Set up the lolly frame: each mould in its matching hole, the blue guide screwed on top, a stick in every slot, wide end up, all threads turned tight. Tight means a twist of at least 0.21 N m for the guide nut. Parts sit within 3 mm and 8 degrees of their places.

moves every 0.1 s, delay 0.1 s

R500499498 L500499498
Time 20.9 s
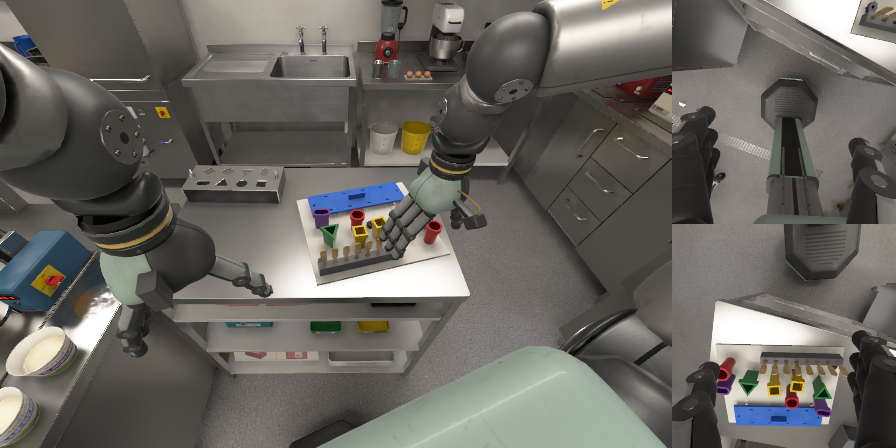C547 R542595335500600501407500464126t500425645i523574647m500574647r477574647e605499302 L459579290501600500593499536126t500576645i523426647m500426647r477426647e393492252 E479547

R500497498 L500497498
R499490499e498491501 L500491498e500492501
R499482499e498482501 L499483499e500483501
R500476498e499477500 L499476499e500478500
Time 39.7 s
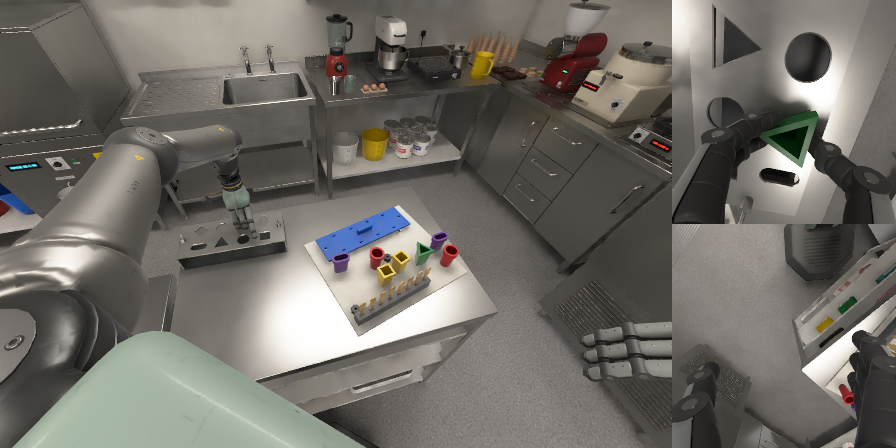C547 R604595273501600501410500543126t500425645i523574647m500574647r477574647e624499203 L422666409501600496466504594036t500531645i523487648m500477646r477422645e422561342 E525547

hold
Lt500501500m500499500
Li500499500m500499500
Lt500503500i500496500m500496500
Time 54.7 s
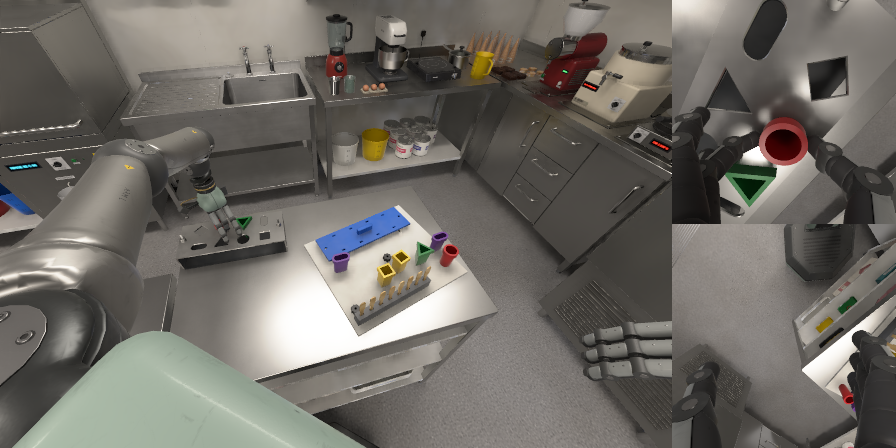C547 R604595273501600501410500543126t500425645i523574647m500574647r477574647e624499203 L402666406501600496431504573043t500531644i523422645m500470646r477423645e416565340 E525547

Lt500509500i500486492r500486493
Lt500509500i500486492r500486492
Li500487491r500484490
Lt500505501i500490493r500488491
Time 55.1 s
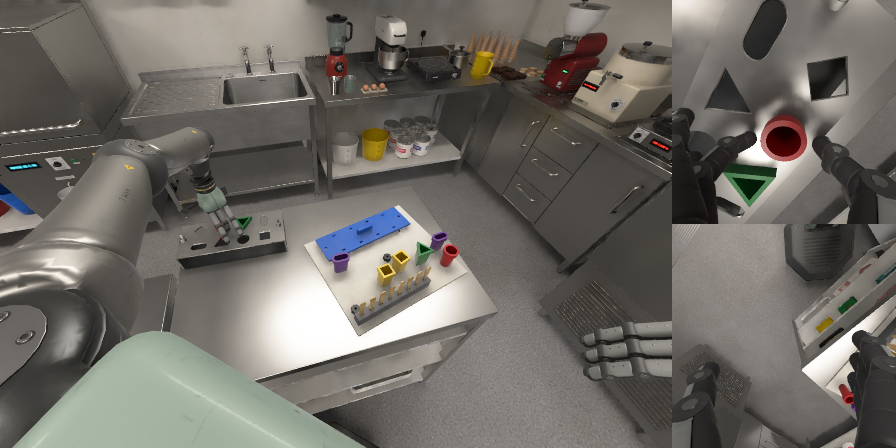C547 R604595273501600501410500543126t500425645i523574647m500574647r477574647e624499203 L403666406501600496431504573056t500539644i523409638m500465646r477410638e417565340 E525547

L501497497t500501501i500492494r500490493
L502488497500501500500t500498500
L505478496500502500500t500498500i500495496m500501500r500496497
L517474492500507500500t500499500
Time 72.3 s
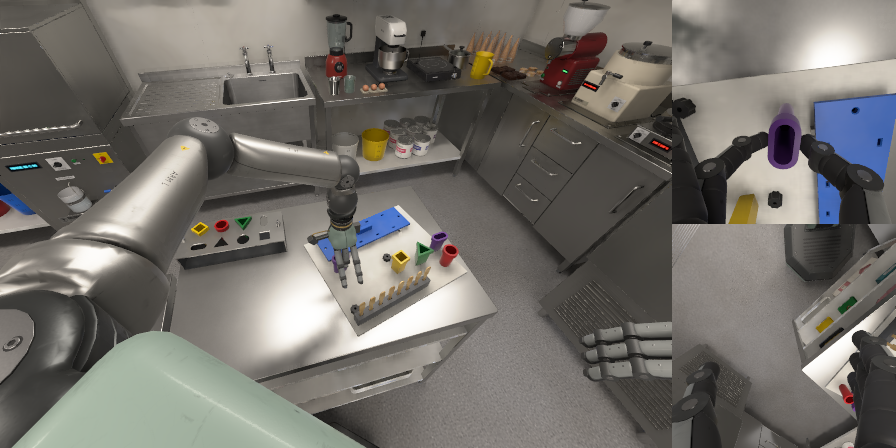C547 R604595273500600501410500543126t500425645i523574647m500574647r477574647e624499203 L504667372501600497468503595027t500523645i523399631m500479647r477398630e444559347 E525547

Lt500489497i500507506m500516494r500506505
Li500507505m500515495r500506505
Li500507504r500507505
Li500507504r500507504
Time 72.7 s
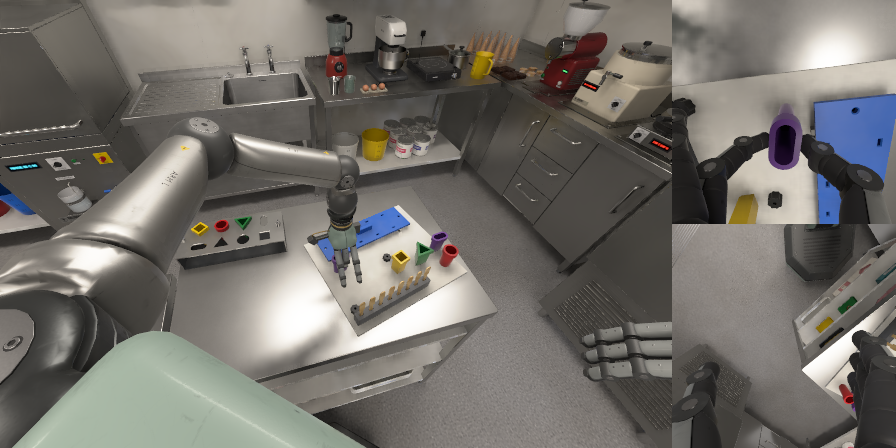C547 R604595273500600501410500543126t500425645i523574647m500574647r477574647e624499203 L504667372501600497468503595025t500523645i523407637m500480646r477405636e444559347 E525547

Li500507504r500506504
L499497499i500507504r500507504
L498488499i500507504r500507504
L495477500
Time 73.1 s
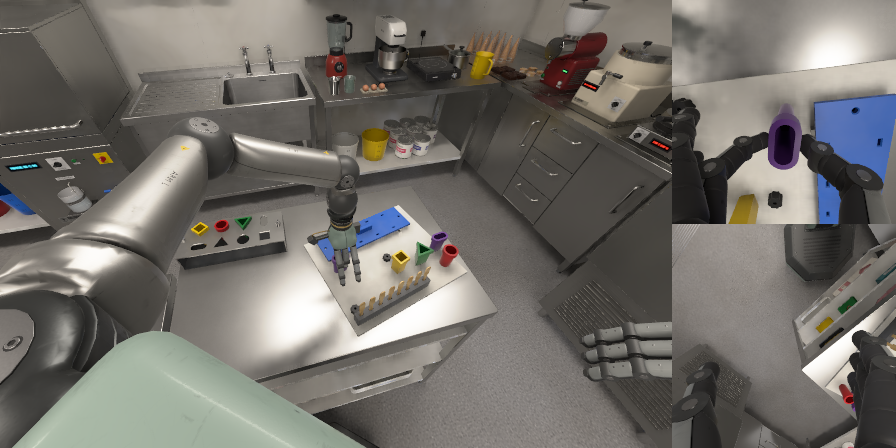C547 R604595273500600501410500543126t500425645i523574647m500574647r477574647e624499203 L504666372501600497468503595025t500522645i523417643m500480646r477414642e443558347 E525547

L484468502
L471465502500501500500i500502501r500503501
L457470504e463481494
L446479505500501500500r500503501e456484491
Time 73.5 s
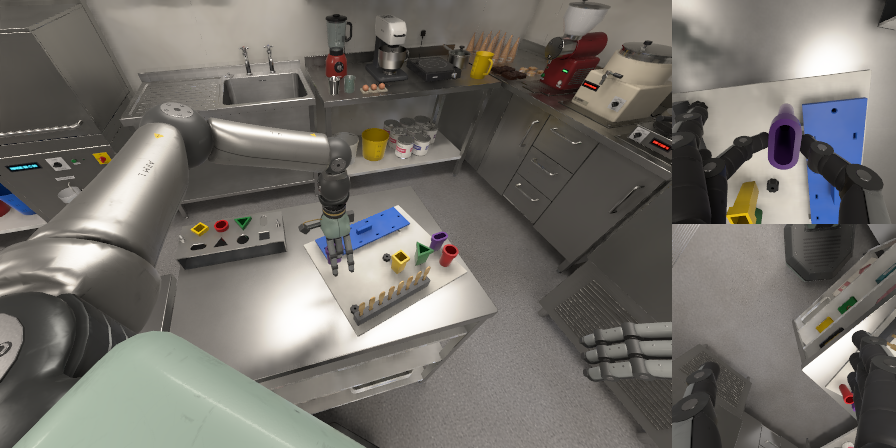C547 R603595273500600501410500543126t500425645i523574647m500574647r477574647e623499203 L495653373501600498469503595025t500522645i523420645m500480646r477420644e430551345 E525547

Re500500503 L437487507500501500500
L435494507499502500500
L434498506e459497482
L435498507500501500500
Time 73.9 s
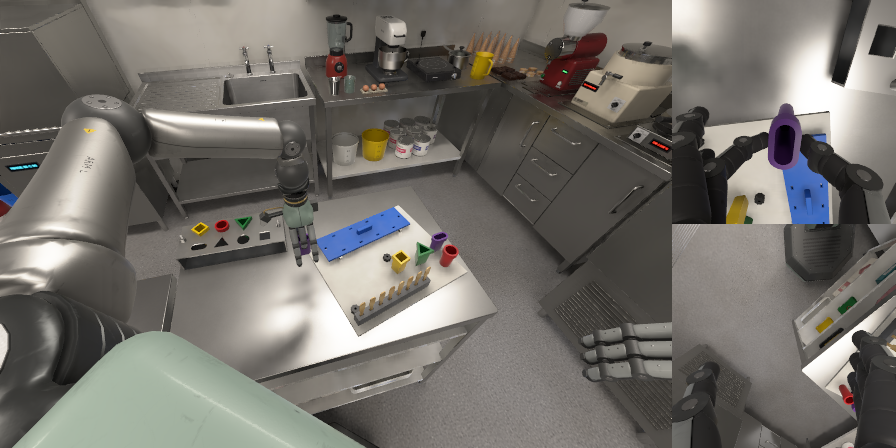C547 R604595273500600501410500543126t500425645i523574647m500574647r477574647e624499203 L472648376501600497471503596025t500522645i523421645m500480646r477421645e414549340 E525547

L435499507500502500500
L435500506
L435499507500501500500
L435499506500501501500
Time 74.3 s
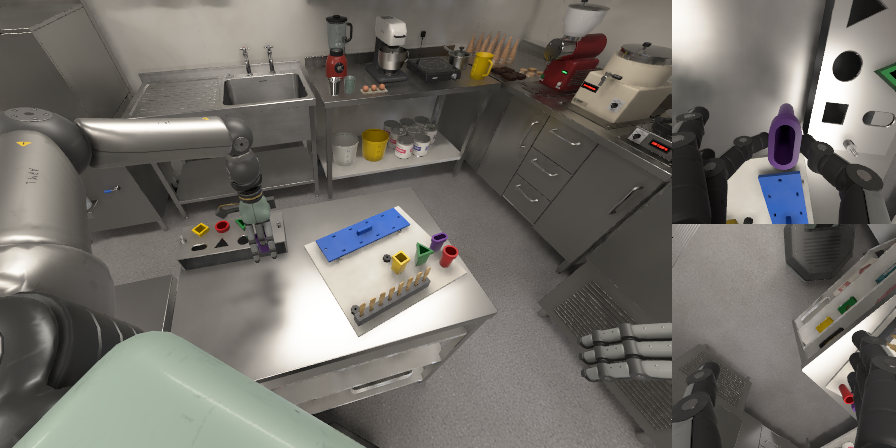C547 R604596273500600501410500543126t500425645i523574647m500574647r477574647e624500204 L440649380502600497473503596025t500522645i523421645m500480646r477421645e394550328 E525547

L435499506500501501500
L435499507500502500500
L439499506
L443499505
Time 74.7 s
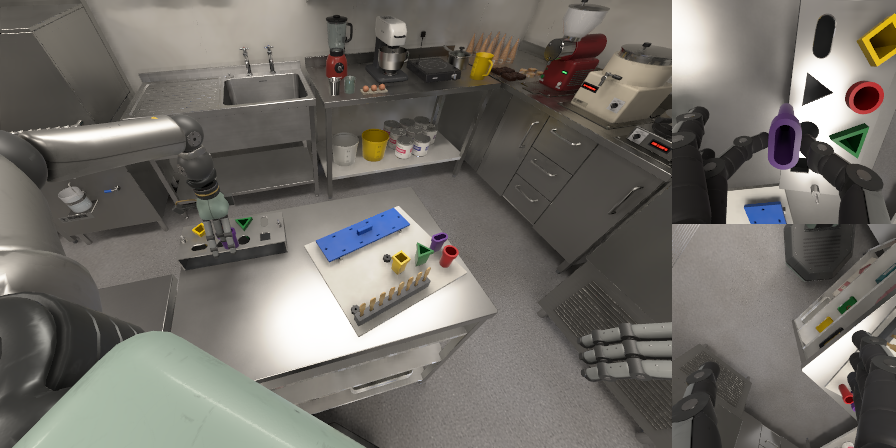C547 R604596273501600501410500543126t500425645i523574647m500574647r477574647e625500204 L414649383501600497475504597025t500522645i523421645m500480646r477421645e387551322 E525547

L452499504501501501500
L463500503
L476502502500501500500
L486503501
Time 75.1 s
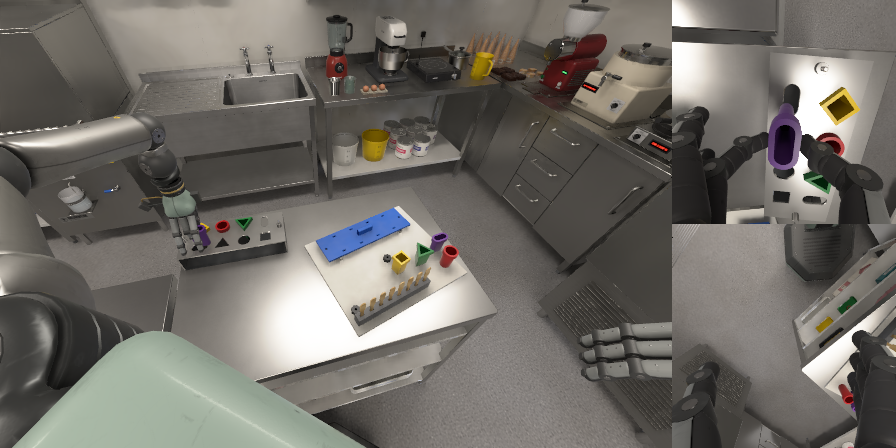C547 R604596273501600501410500543126t500425645i523574647m500574647r477574647e625500204 L391650385501600497477503597025t500522645i523421645m500480646r477421645e385552319 E525547

L495501500
L500499499501500501500
hold
hold
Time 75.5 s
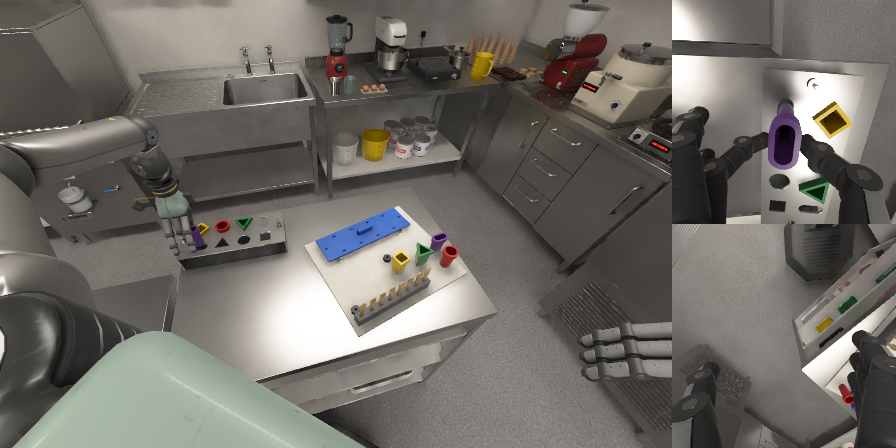C547 R604596273501600501410500543126t500425645i523574647m500574647r477574647e625500204 L389651385501600497477503597025t500522645i523421645m500480646r477421645e384552319 E525547

hold
hold
L501499499
L502499499
hold
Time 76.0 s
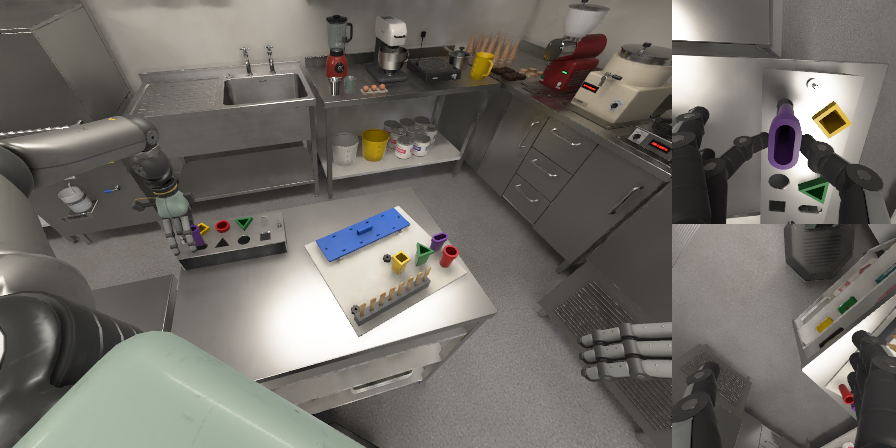C547 R604596273501600501410500543126t500425645i523574647m500574647r477574647e625500204 L389651386501600497477503597025t500522645i523421645m500480646r477421645e384552319 E525547

hold
hold
L501504497499500501500
L501509496499499501500
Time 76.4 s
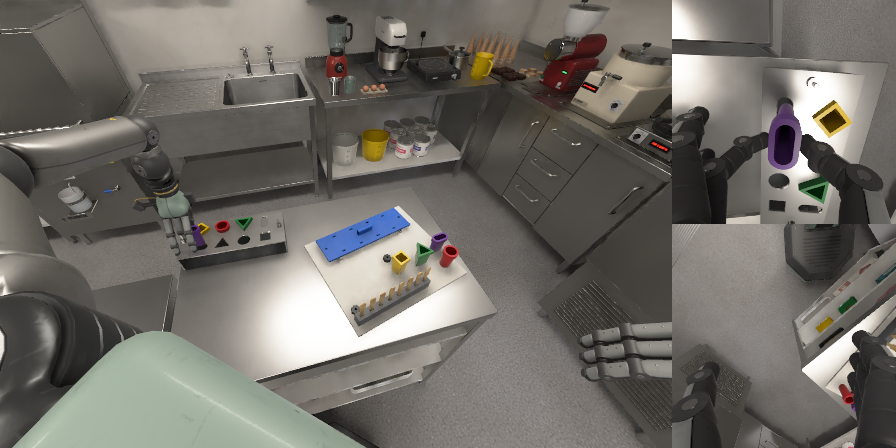C547 R604596273501600501410500543126t500425645i523574647m500574647r477574647e625500204 L389651386501600497477503597025t500522645i523421645m500480646r477421645e384553319 E525547

L501514497
L501517498
L500522498
L500524498
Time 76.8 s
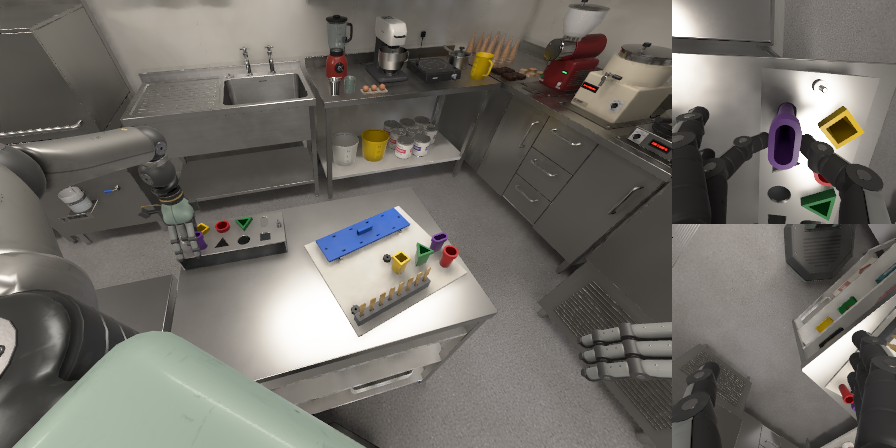C547 R604596273501600501410500543126t500425645i523574647m500574647r477574647e625500204 L389660385500600496477504597025t500522645i523421645m500480646r477421645e387555321 E525547

L500520498
L500513498
L500505499
L501500499
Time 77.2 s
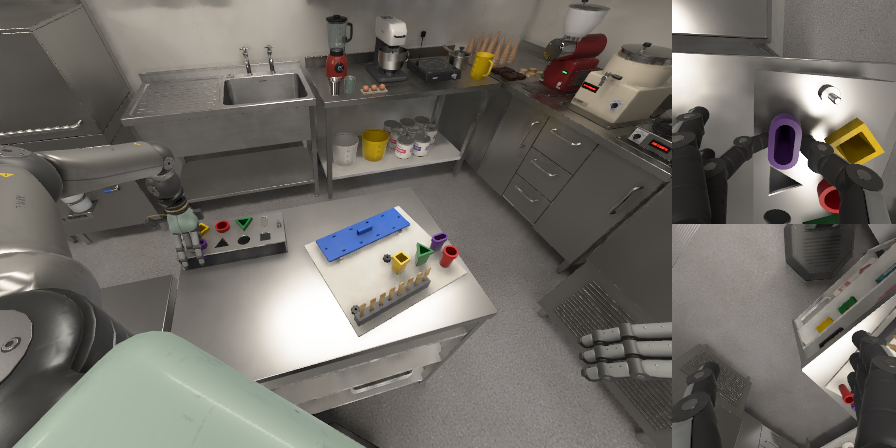C547 R604596273501600501410500543126t500425645i523574647m500574647r477574647e625500204 L389667385500600496477504597025t500522645i523421645m500480646r477421645e388557322 E525547

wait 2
Lt500492498m500512496
Lt500497499m500504499
Lt500501500m500499500
hold
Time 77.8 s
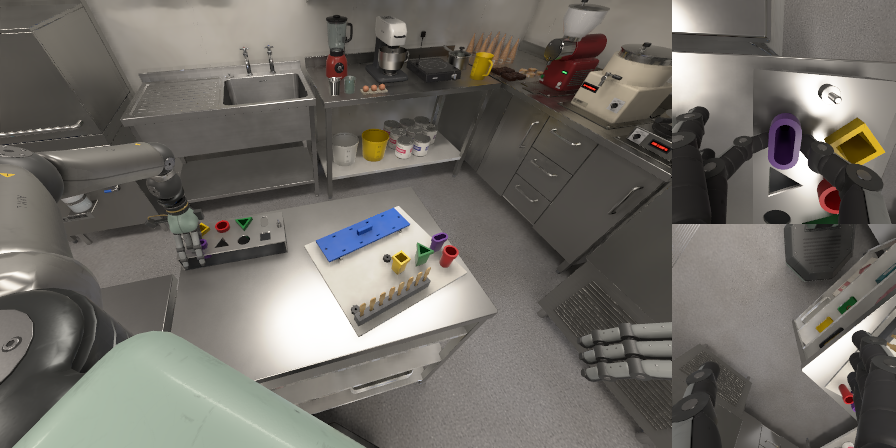C547 R604596273501600501410500543126t500425645i523574647m500574647r477574647e625500204 L389667385500600496477504597025t500523645i523421645m500480646r477421645e388558323 E525547

Lt500501500
Lt500501500m500499500
Lt500503500m500497500
Lt500506500i500492496m500494500r500492496
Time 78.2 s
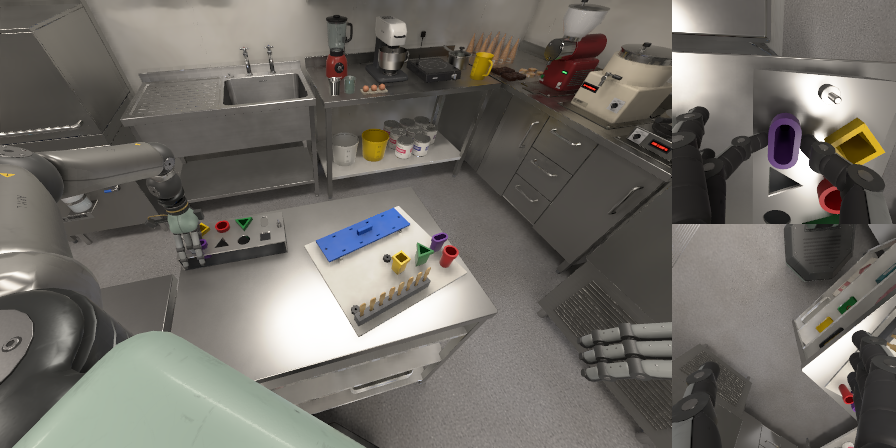C547 R604596273501600501410500543126t500425645i523574647m500574647r477574647e625500204 L389667385500600496477504597029t500524645i523421645m500478647r477421645e388558323 E525547

Lt500505500i500486492m500495500r500486492
Lt500503500i500486492m500497500r500486492
L500497498i500489492r500487491
L501487498i500491493r500489492
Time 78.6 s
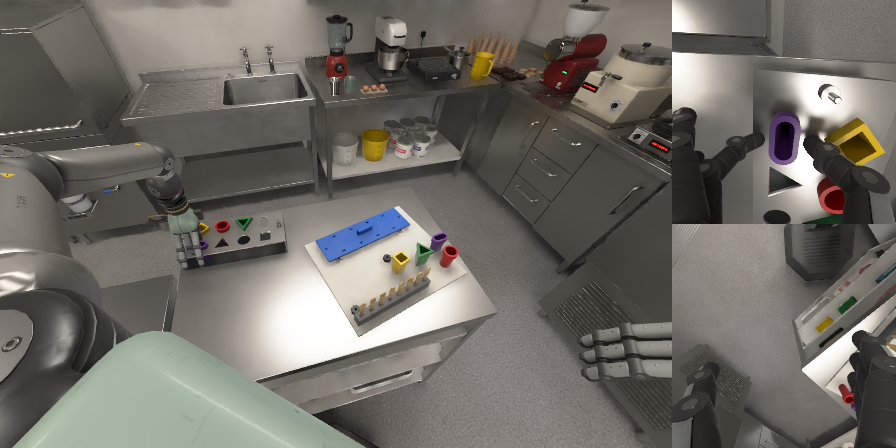C547 R604596273501600501410500543126t500425645i523574647m500574647r477574647e625500204 L389667385500600496477504597039t500529645i523408638m500473647r477409638e388557322 E525547

L503476499500500501500i500496496r500491493
L511473499501501501500i500495496
L520477498r500497497
L521486498r500498498
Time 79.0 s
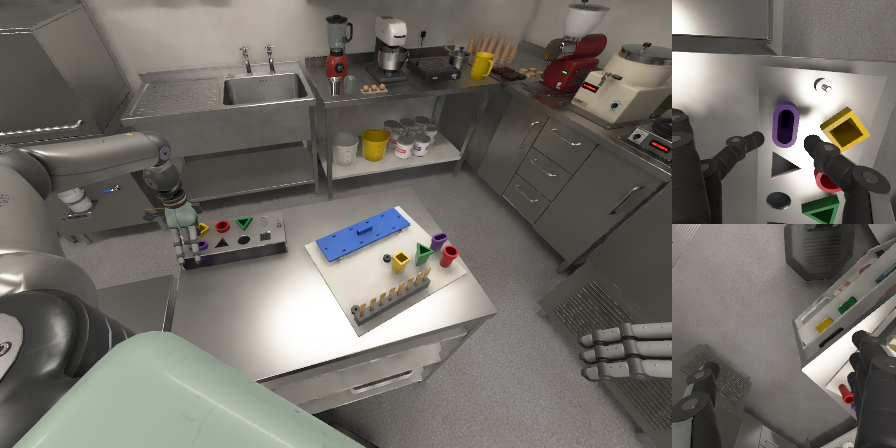C547 R604596273501600501410500543126t500425645i523574647m500574647r477574647e625499204 L391659385499600497477503597039t500529645i523405636m500473647r477400631e386555320 E525547

L516494499i500496497
L509498499i500496497
Li500496496
Li500497497
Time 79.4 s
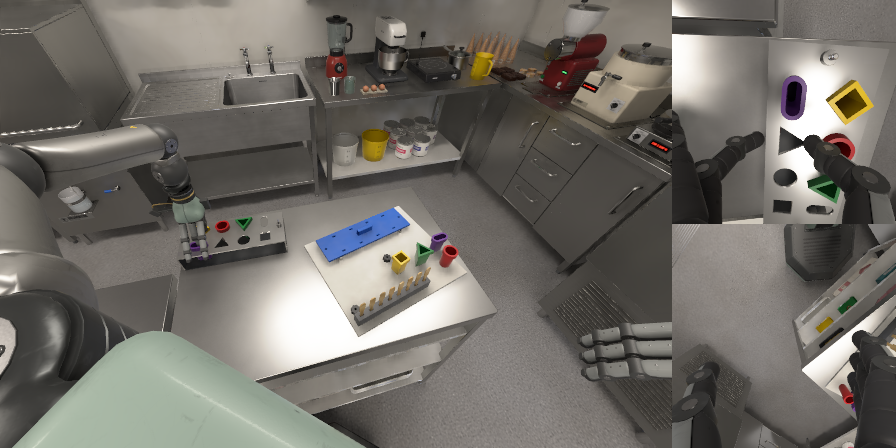C547 R604596273501600501410500543126t500425645i523574647m500574647r477574647e624499204 L398655385499600497477503597039t500529645i523400632m500473647r477398629e386554320 E525547

Li500496497
Li500497498
Li500496497
Lt500502501i500500499m500498501
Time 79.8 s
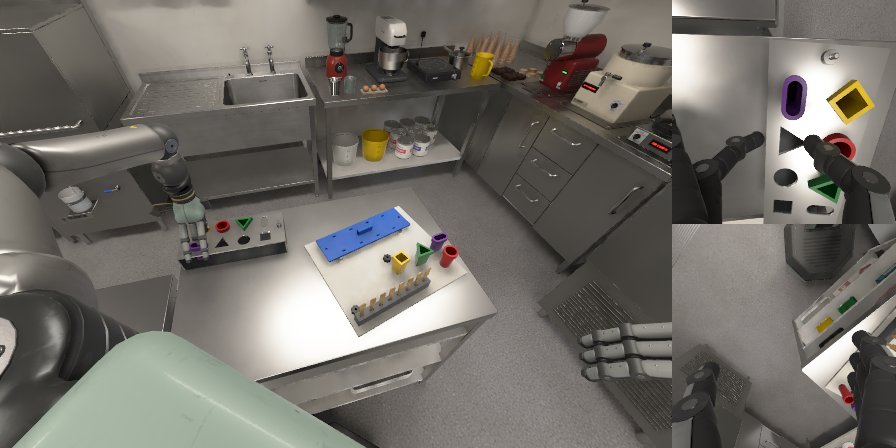C547 R604596273501600501410500543126t500425645i523574647m500574647r477574647e625500204 L398656385499600497477503597039t500529645i523399630m500473647r477398629e386554321 E525547

Lt500514504i500507505m500487503
Lt500527504i500517511m500471503
Lt500538501i500524515m500460500
Lt500535498i500522513
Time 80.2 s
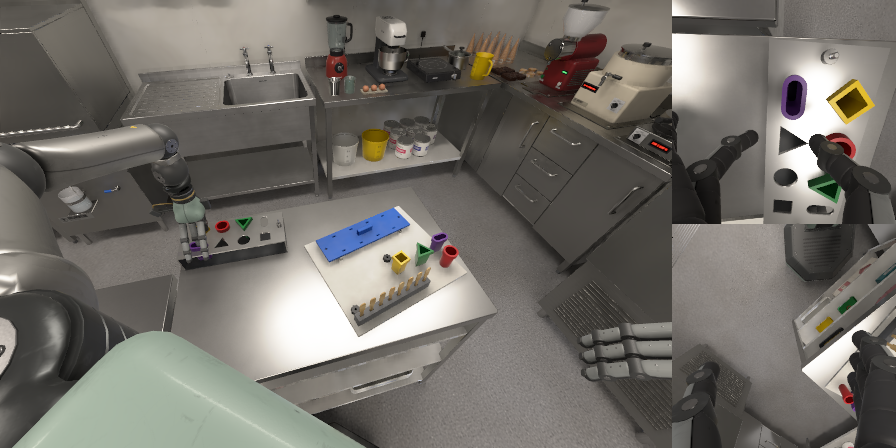C547 R604596273501600501410500543126t500425645i523574647m500574647r477574647e625500204 L398656385499600497477503597072t500544649i523408637m500455650r477398629e386554320 E525547

Lt500524496i500514507m500478496
Lt500514496
hold
hold
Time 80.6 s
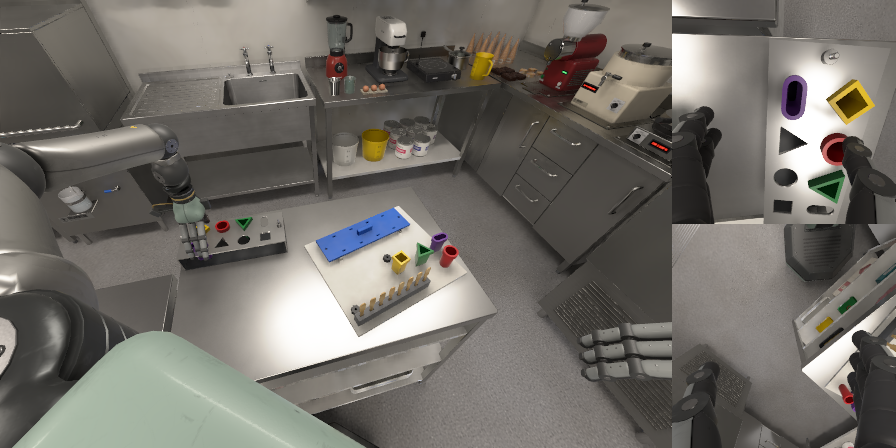C547 R604596273501600501410500543126t500425645i523574647m500574647r477574647e625499204 L398656385499600497477503597126t500572646i523426646m500427647r477398629e386554321 E525547

L508491497500497500500t500499499i500504500m500503500
L519484496500494500500t500495499i500507500m500507500
L537486494500489501500t500491500i500510500m500510500
L553491492501484501500t500490500i500510500m500511500
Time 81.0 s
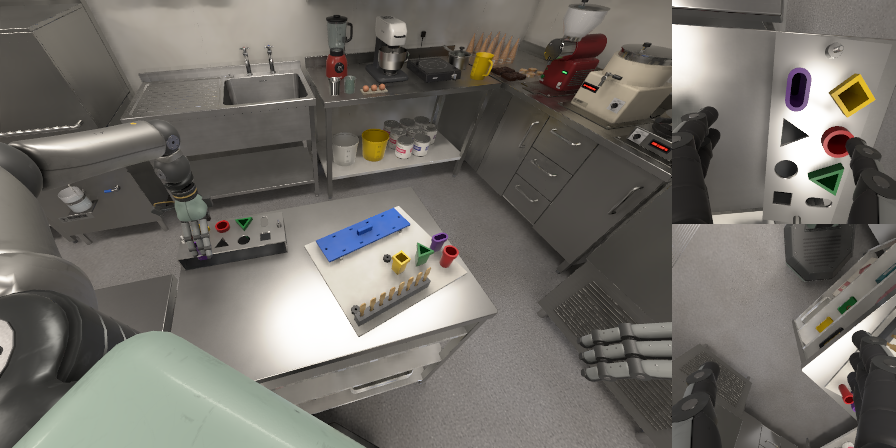C547 R604596273501600501410500543126t500425645i523574647m500574647r477574647e625499204 L402652384499600497473503596125t500572645i523430647m500430647r477398629e386553320 E525547

Re499500502 L563495490501482500500t500490500i500511500m500511500e514496513
L566498490501481500500t500492500i500511500m500511500e519496517
L566499490500480500500t500494500i500511500m500511500e524498521
L565499489500480500500t500494500i500511500m500511500
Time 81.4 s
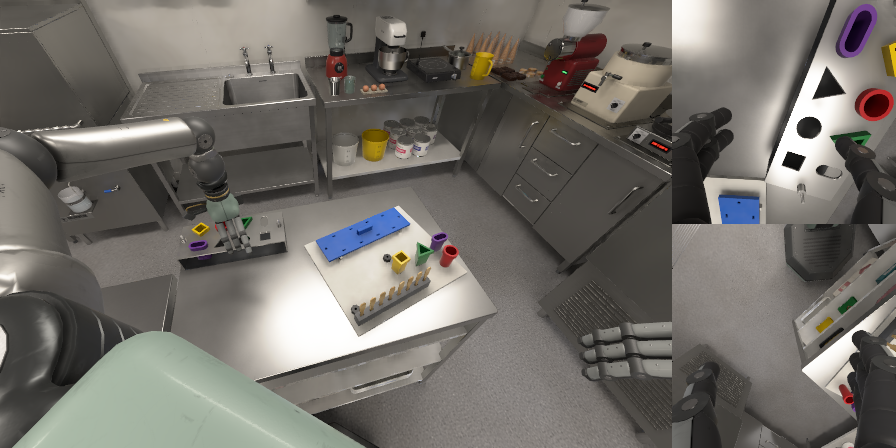C547 R604595273501600501410500543126t500425645i523574647m500574647r477574647e624499204 L431650381499600498446501584098t500560646i523445647m500445647r477398629e393551327 E525547

L566498489500480499500t500494499i500512500m500511499
L565499490501480499500t500492499i500512500m500511499
L565499490501480500500t500492499i500511500m500511500e540499523
L566499490500480500500t500491500i500505500m500505500e546494524
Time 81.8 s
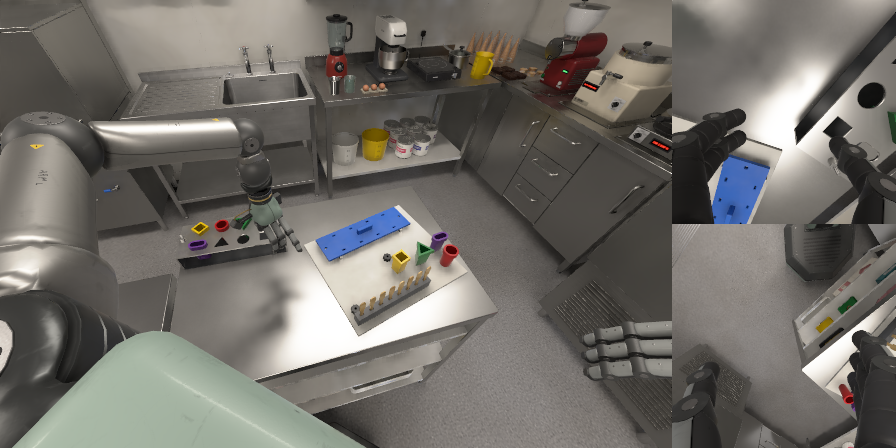C547 R604595273501600501410500543126t500425645i523574647m500574647r477574647e624499204 L460649377501600499423501564078t500553645i523458647m500458646r477398629e408551337 E525547

L566499490500479499500t500490500i500504500m500505500e547496521
L565499490501479499500t500490500e548501517
L565499490501480499500t500490500e552496515
L564499490500481499500t500499500i500504500m500504500r500501501e555498512
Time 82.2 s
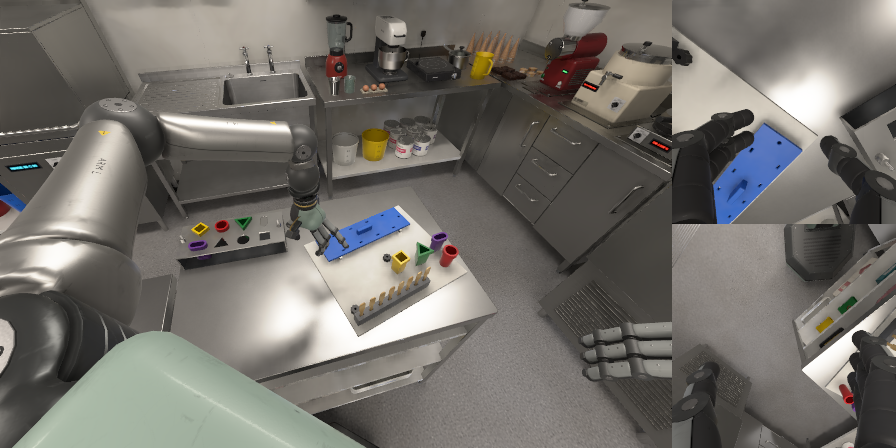C547 R604596273501600501410500543126t500425645i523574647m500574647r477574647e624499204 L485650373501600499409502541064t500545645i523463647m500463646r477398629e423550343 E525547

L562500491500481499500t500499500i500501500m500501500r500499500e556504507
L558503491500482500500t500498500
L547508493501485500500t500496500i500502500m500502500r500500501
L534513495501490499500t500492499i500505499m500505499r500505504
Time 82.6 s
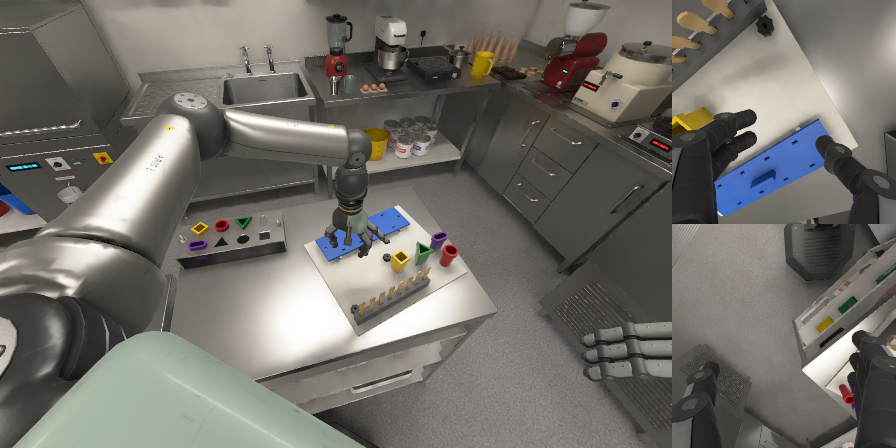C547 R604595273501600501410500543126t500425645i523574647m500574647r477574647e624499203 L513650370502600499401502513058t500541645i523465647m500465646r477397629e447551347 E525547

L519514496500494499500t500498500i500499500m500499500r500501501
L506512498500497499500i500498500r500498498
L500507499r500496496
Lr500497497
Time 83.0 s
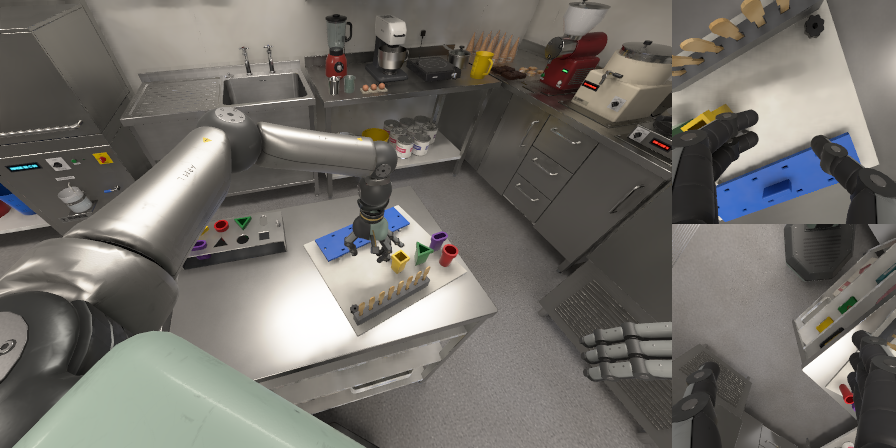C547 R603595273500600501410500543126t500425645i523574647m500574647r477574647e623499203 L523656368502600499400502503053t500537645i523465646m500466646r477400632e456556347 E525547

Lr500497497
Lr500497498
hold
Lr500497497
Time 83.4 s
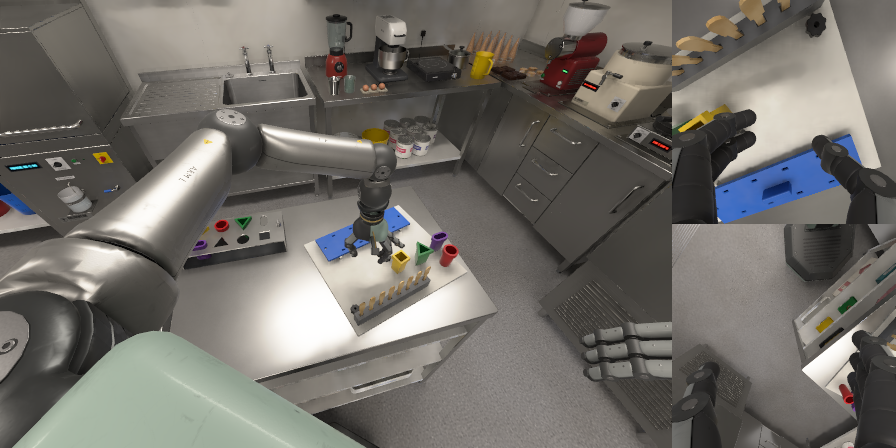C547 R604595273500600501410500543126t500425645i523574647m500574647r477574647e624499203 L523657368503600500400503503055t500537645i523464646m500464646r477399631e456556347 E525547

L498499499
L497500499r500499499
hold
hold
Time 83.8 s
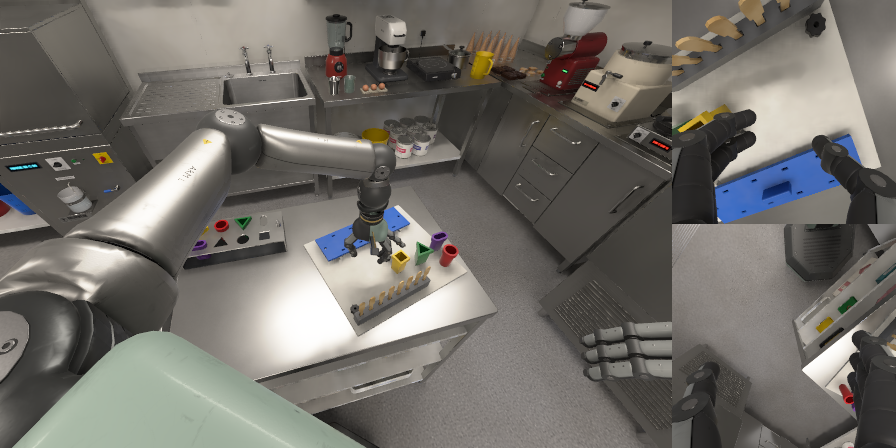C547 R604595273500600501410500543126t500425645i523574647m500574647r477574647e623499203 L523657368503600500400503503055t500537645i523464646m500464646r477397629e456556347 E525547

hold
B502498500
B508491500
B517481500
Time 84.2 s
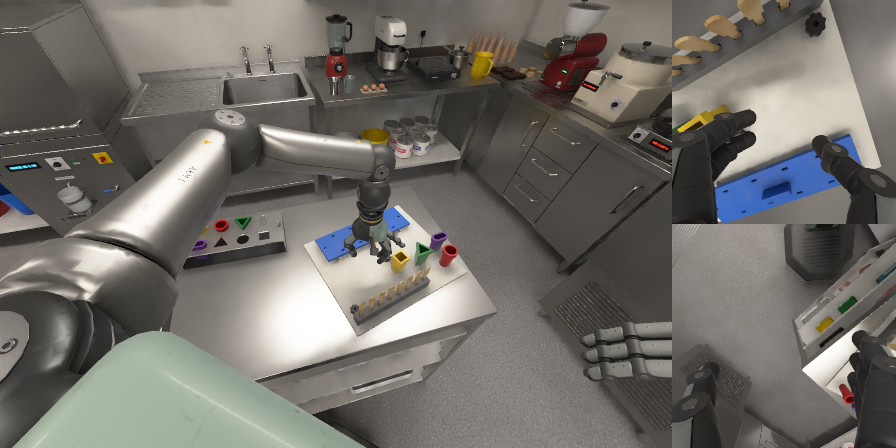C547 R604595273501600501410500543126t500425645i523574647m500574647r477574647e624499203 L523657368503600500400503503055t500537645i523464646m500464646r477397629e456556347 E525547

B526470500
B533462500
L506500500 B537457500
B538455500
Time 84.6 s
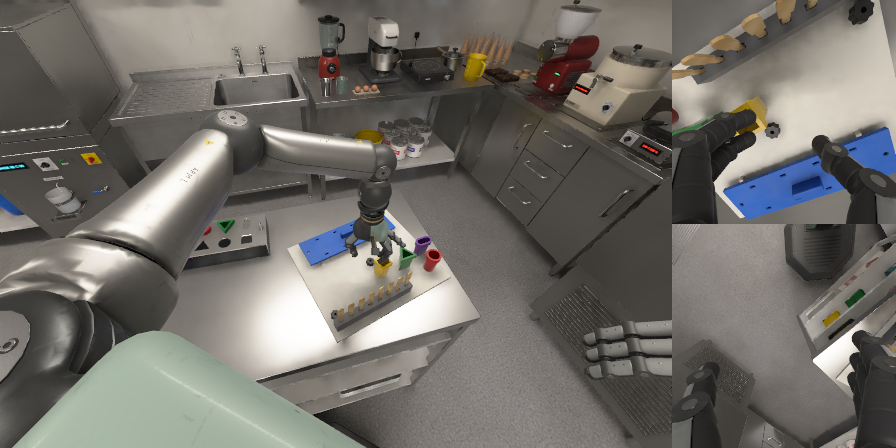C547 R605595273501600501410500543126t500425645i523574647m500574647r477574647e622499203 L524657369503600499400503503055t500537645i523464646m500464646r477397629e455557346 E525547

B537456500
B534461500
B529467500
B520476500
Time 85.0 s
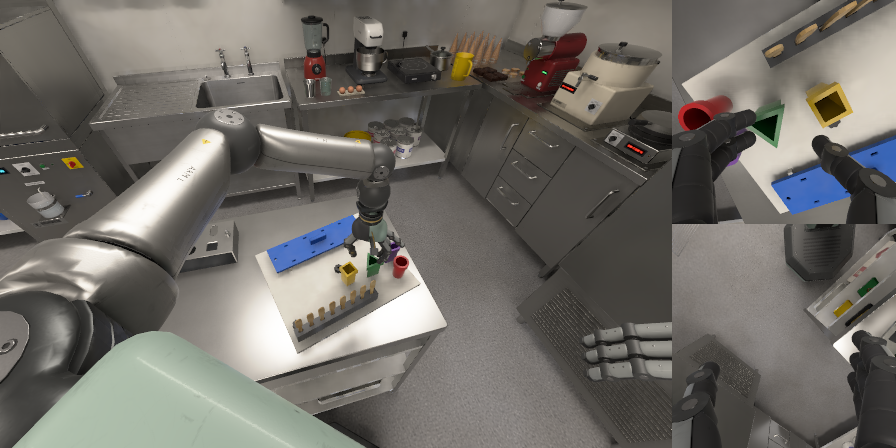C547 R603595272500600501410500543126t500425645i523574647m500574647r477574647e620499202 L522657368503600500400503503055t500537645i523464646m500464646r477397629e452556346 E525547

B511487500
hold
hold
hold
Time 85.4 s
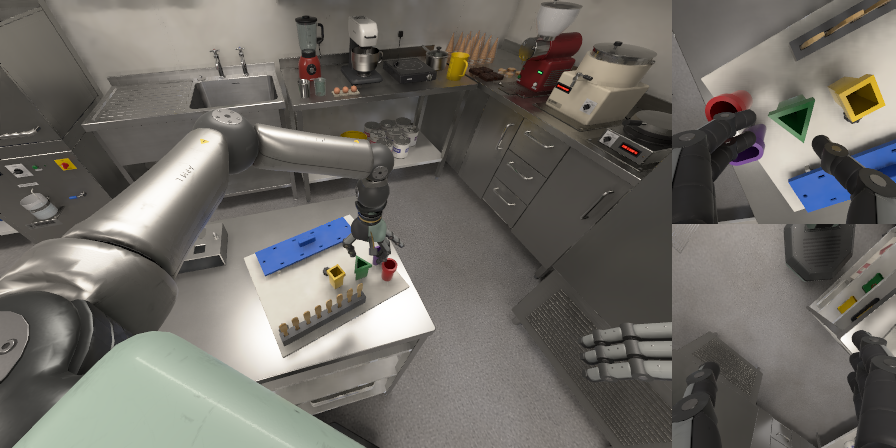C547 R602595272500600501410500543126t500425645i523574647m500574647r477574647e622499203 L522657368503600500400503503055t500537645i523464646m500464646r477397629e454556347 E525547

hold
hold
hold
hold
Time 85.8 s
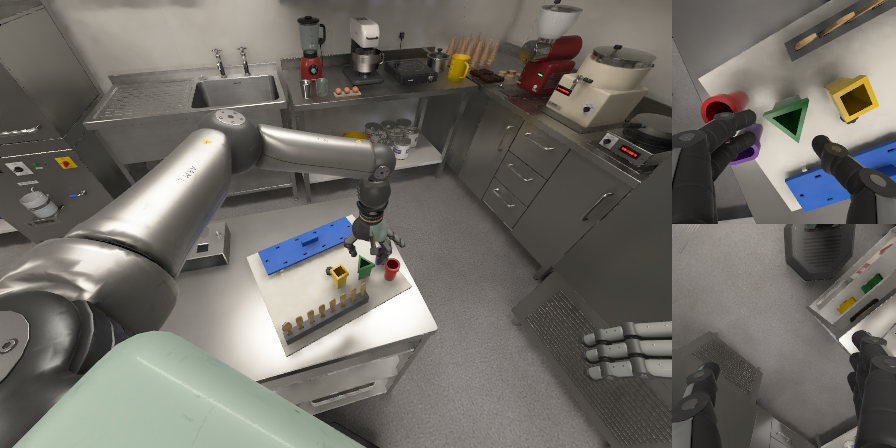C547 R604595273500600501410500543126t500425645i523574647m500574647r477574647e624499204 L523657368503600500400503503055t500537645i523464646m500464646r477397629e456556347 E525547

hold
hold
hold
L496506499
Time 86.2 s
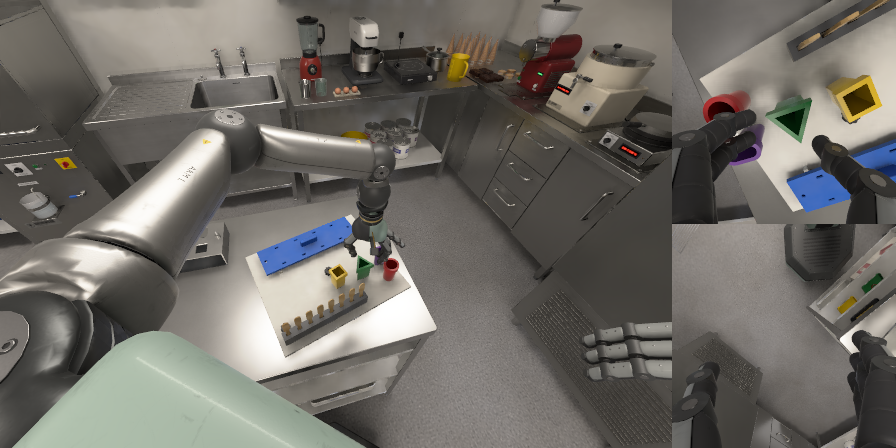C547 R604595273500600501410500543126t500425645i523574647m500574647r477574647e624499203 L523657368503600500400503503055t500537645i523464646m500464646r477397629e456556347 E525547

L495514499500499500500t500498500i500502500m500501500
L496519499t500495500i500505500m500505500
L497519499t500496500i500503500m500502500r500501501
L498515498t500499500i500501500r500500501
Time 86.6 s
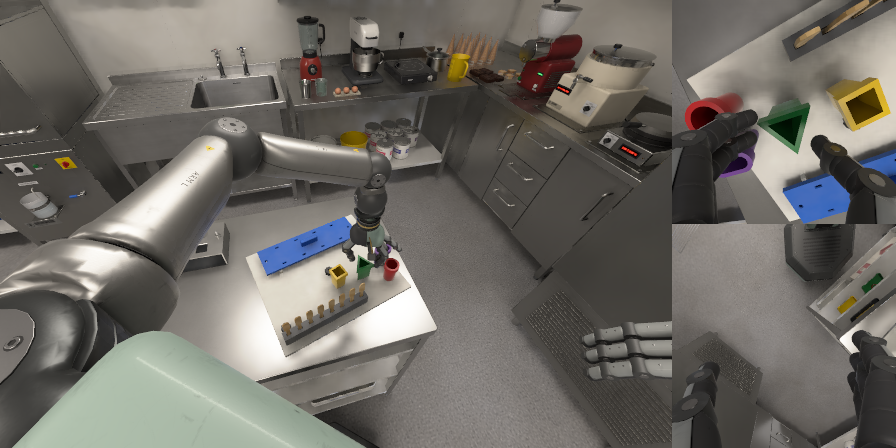C547 R604595273500600501410500543126t500425645i523574647m500574647r477574647e623499203 L521664368503600499400503502050t500535645i523467647m500467646r477397629e456561346 E525547

L498509498t500498500i500502500m500502500
L498504499t500496499i500503500m500503500r500501501
Lt500498500i500501500m500501500r500501500
Lt500498500i500502500m500501500
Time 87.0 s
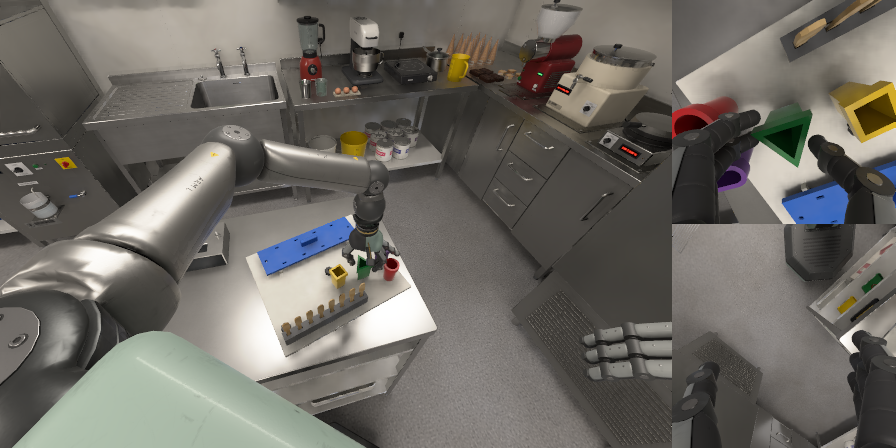C547 R604595273500600501410500543126t500425645i523574647m500574647r477574647e624499203 L521667368503600500400503502047t500533645i523469647m500468646r477399630e456562346 E525547

Lm500501500
Lt500495500i500505500m500505500r500497497
Li500505500
Lt500495500i500505500m500505500
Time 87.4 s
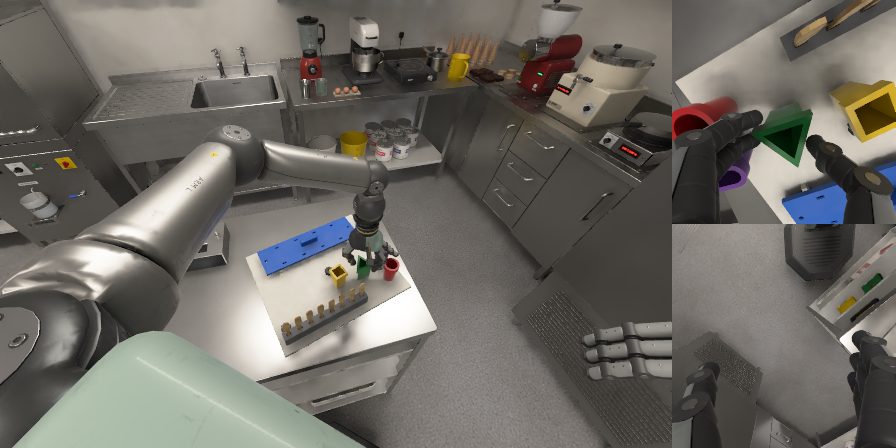C547 R604595273500600501410500543126t500425645i523574647m500574647r477574647e624499203 L521667368503600500400503502042t500530645i523472647m500471646r477402633e456562346 E525547

Lt500495500i500505500m500505500
Lt500495500i500505500
Lt500501500i500505500m500501500
Lt500501500i500505500m500499500
Li500506500
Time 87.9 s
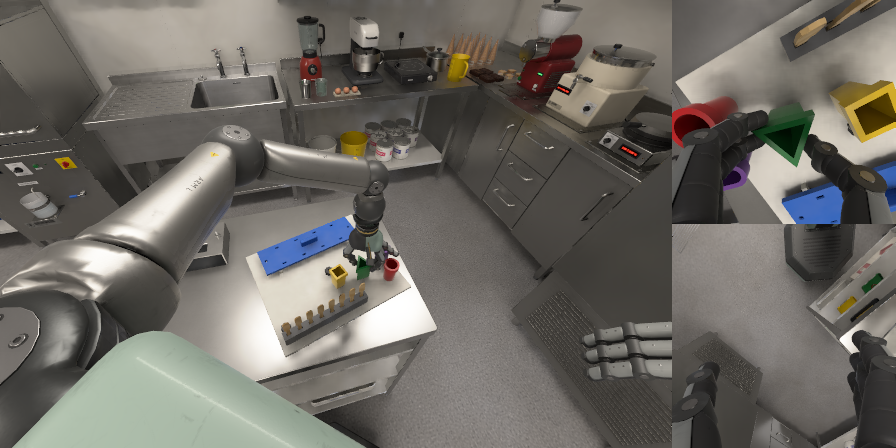C547 R604595273500600501410500543126t500425645i523574647m500574647r477574647e624499203 L521667368503600500400503502035t500527645i523476647m500474647r477402633e456562346 E525547

L499499499i500506500
Li500507500
Li500507499
Li500508499
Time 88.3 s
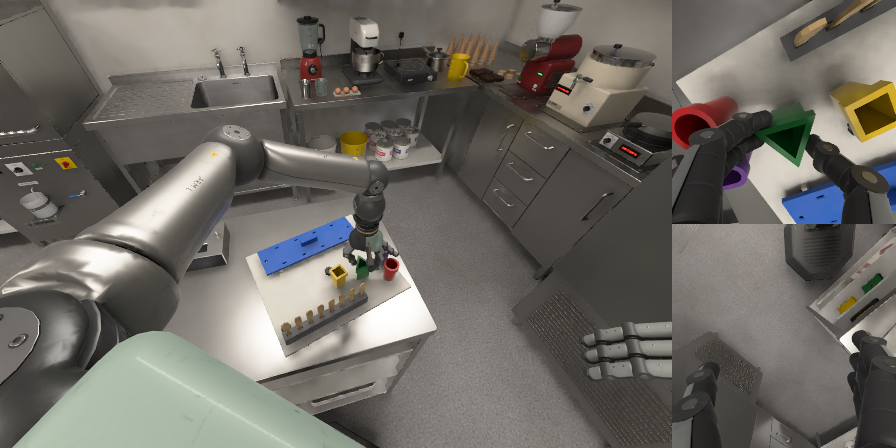C547 R604595273500600501410500543126t500425645i523574647m500574647r477574647e624499203 L521667368503600500400503502038t500529645i523481648m500473647r477402633e456562346 E525547

Li500508499
Li500508499
Li500508499
Li500508499
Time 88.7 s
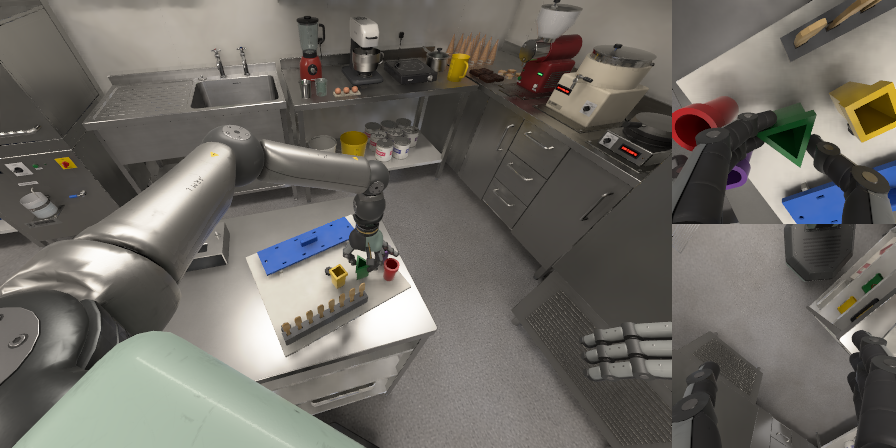C547 R604595273500600501410500543126t500425645i523574647m500574647r477574647e624499203 L521667368503600500400503502039t500530645i523484648m500473647r477402633e456562346 E525547

Li500509499
Li500509498
Li500505498m500501500
Lt500493498i500508496m500504499r500497497
Lt500489497i500511495m500507498r500501500
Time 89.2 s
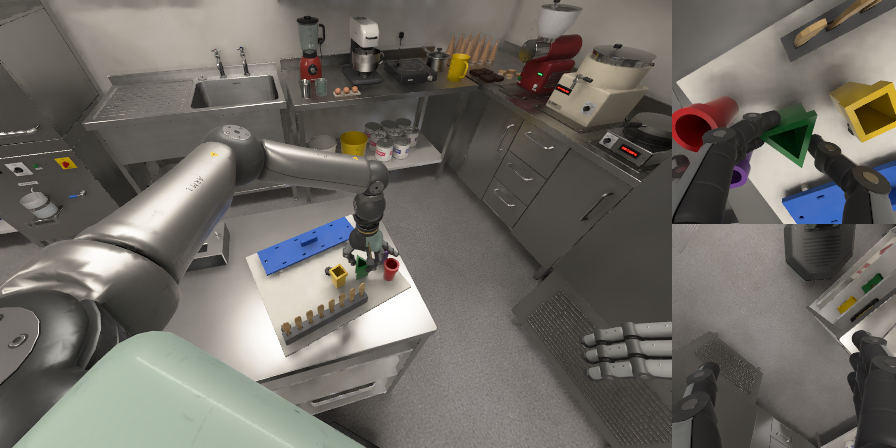C547 R604595273500600501410500543126t500425645i523574647m500574647r477574647e624499203 L521667368503600500400503502039t500531646i523487649m500474647r477401633e456562346 E525547

Lt500486496i500513495m500508498r500504503
Li500512495r500505504
Lt500491498i500510496m500504499r500504503
hold
Lr500502501
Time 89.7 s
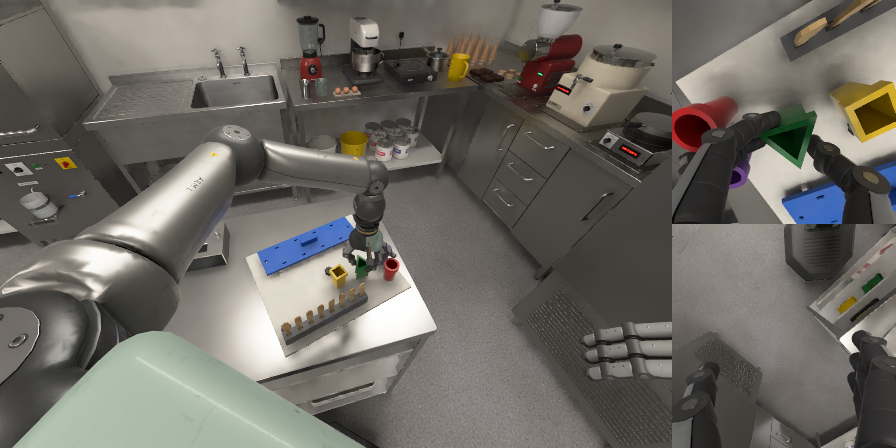C547 R604595273500600501410500543126t500425645i523574647m500574647r477574647e624499203 L521667368503600500400503502036t500529645i523488648m500476646r477409639e456562346 E525547

L499497499
L498488500
L496476500
L489466499
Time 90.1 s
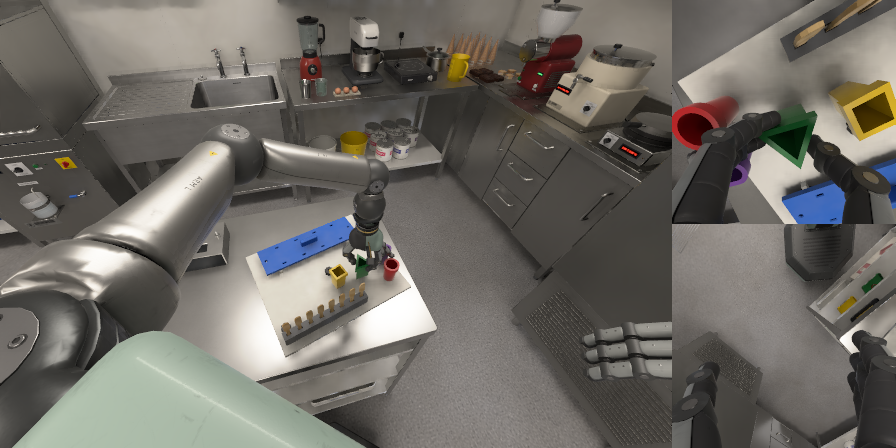C547 R604595273500600501410500543126t500425645i523574647m500574647r477574647e623499203 L521665368503600500400503502036t500529645i523488648m500475646r477415642e455561346 E525547

L480460500e479474503
L466463501500501500500e470467500
L454469502500502500500t500490498i500511496m500505499e459471498
L445479502t500488497i500512495m500506499e451483494
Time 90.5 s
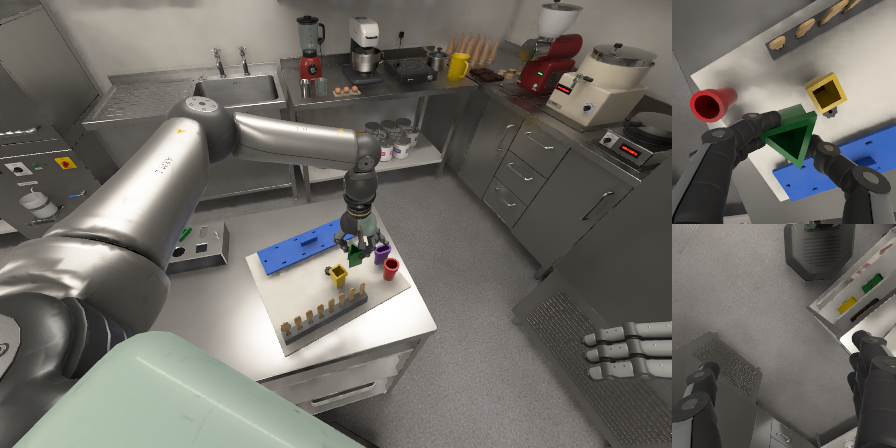C547 R603595273500600501410500543126t500425645i523574647m500574647r477574647e623499203 L512649368503600500400503502036t500529645i523488648m500475646r477415643e445550347 E525547

L438487503499502500500t500490498i500511496m500505499
L434493502t500491498i500510496m500504499
L435496503500502500500t500490498i500511496m500505499
L434499502500502500500t500491498i500510496m500504499r500496498
